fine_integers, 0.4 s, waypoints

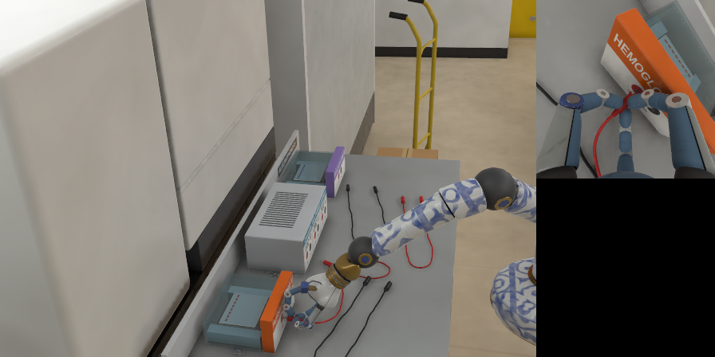R 701 359 47, 66 24 -71, 40 -91 7, 10, tips 0 -13 132, 11 6 132, -12 7 132. Base. Camera 325 1571 1109, 28 -84 -47, -96 -28 -7
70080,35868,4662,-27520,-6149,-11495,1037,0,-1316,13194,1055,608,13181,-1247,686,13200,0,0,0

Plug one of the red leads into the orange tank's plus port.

70339,35841,4851,-27361,-6163,-11974,0,0,-321,12494,515,308,12861,-149,-417,12200,4,2,-2
